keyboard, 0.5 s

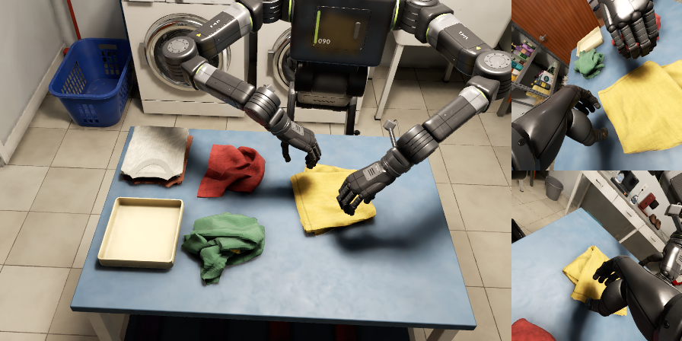R 132 930 926, 0 100 0, 100 0 0, 39, tips 15 20 125, 21 74 126, 4 74 125, -13 75 122, -28 77 109. L 272 929 772, 0 100 0, 98 0 21, 41, tips 15 -19 124, 21 -75 125, 4 -75 125, -12 -75 122, -28 -76 109. Base. Camera 1034, 1 73 69, 100 -2 0

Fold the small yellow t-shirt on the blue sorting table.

R> d5 f8 w1 q1 x12 thumb -1 -1 0 index 1 0 0 little 0 -1 0 L> a36 f12 s2 q1 x11 thumb 0 -5 -1 index 0 3 0 middle 0 2 0 ring 0 1 0
